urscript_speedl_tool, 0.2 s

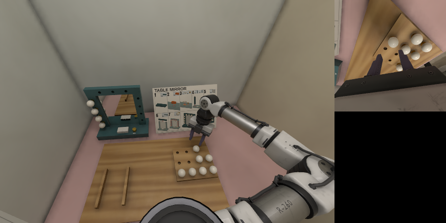R 150 547 380, -15 97 -20, 80 0 -60, 46. Base. Head 15 42. Camera 669, 0 67 74, 100 0 0

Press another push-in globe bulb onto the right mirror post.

speedl(in_tool([0.010, 0.058, 0.052, 0.01, -0.04, 0.00]), a=5)
rq_move(149)
set_base([0.000, 0.000, 0.00])
set_head([0.00, 0.00])
